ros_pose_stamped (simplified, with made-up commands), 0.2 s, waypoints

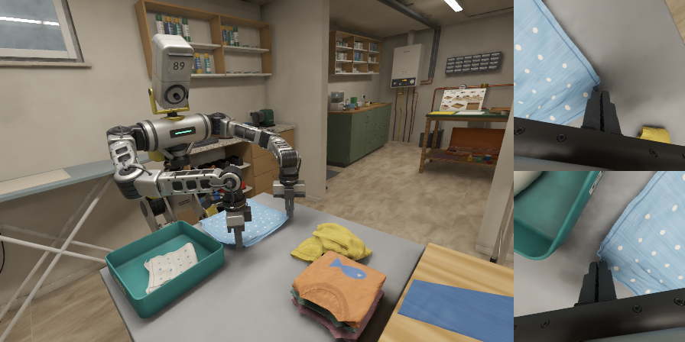R 552 -108 31, 0 1 -100, -75 66 1, 2. L 563 130 32, 0 0 -100, 80 61 0, 2. Base. Camera 1044 -481 460, -69 66 -31, 71 70 -7
right_pose: {position: {x: 0.5521, y: -0.1076, z: 0.0314}, orientation: {x: 0.410, y: -0.912, z: -0.004, w: 0.000}}
right_gripper: {position: 0.0016}
left_pose: {position: {x: 0.5631, y: 0.1295, z: 0.0321}, orientation: {x: 0.444, y: 0.896, z: -0.002, w: 0.000}}
left_gripper: {position: 0.0018}
base: {forward: 0.0000, left: 0.0000, turn_left: 0.000}

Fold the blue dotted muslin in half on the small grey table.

right_pose: {position: {x: 0.5423, y: -0.1071, z: 0.0519}, orientation: {x: 0.463, y: -0.886, z: 0.001, w: -0.001}}
right_gripper: {position: 0.0008}
left_pose: {position: {x: 0.5530, y: 0.1299, z: 0.0526}, orientation: {x: 0.495, y: 0.869, z: 0.002, w: 0.002}}
left_gripper: {position: 0.0003}
base: {forward: -0.0001, left: 0.0000, turn_left: -0.001}
